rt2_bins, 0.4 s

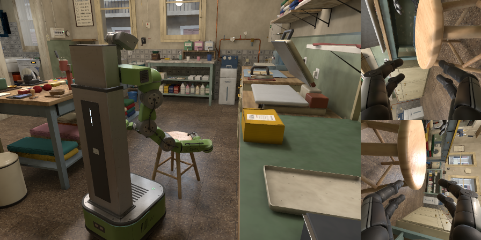R 534 -210 488, 56 79 -24, 14 19 97, 71, tips 18 -44 146, 18 44 146, -18 44 147, -18 -44 147. L 540 163 487, 54 -81 -24, -14 20 -97, 73, tips 18 44 147, 18 -44 147, -18 -44 147, -18 44 147. Base. Camera -892 -990 1218, 80 50 -33, 52 -85 0

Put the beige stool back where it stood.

0 134 136 93 128 128 128 111 128 128 128 128 128 128 128 128 128 128 128 128 134 119 93 128 128 128 108 128 128 128 128 128 128 128 128 128 128 128 128 128 128 128
